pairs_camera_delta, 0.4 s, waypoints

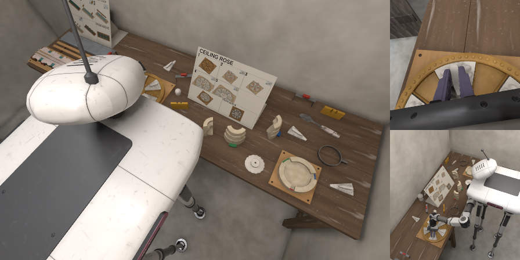R -426 -262 1191, -59 24 77, 21 -88 43, 15. Base. Camera 965, -7 -45 -89

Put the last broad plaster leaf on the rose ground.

position x=+0 y=+0 z=+1 rotation rx=-0.1 ry=+0.4 rz=-0.2 grip=+17 | base forward=+0 left=+0 turn_left=+0.0
